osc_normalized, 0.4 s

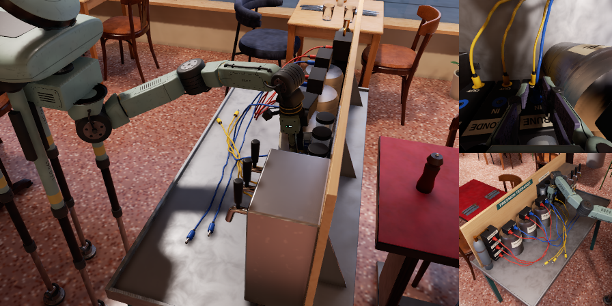R 878 80 184, 16 11 -98, 0 99 11, 25. Base. Camera 978 -901 922, -24 75 -62, 95 30 0

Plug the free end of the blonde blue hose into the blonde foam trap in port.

[-0.270, -0.285, 0.134, -0.012, -0.011, -0.456, 0.58, 0.000, 0.000, 0.000]
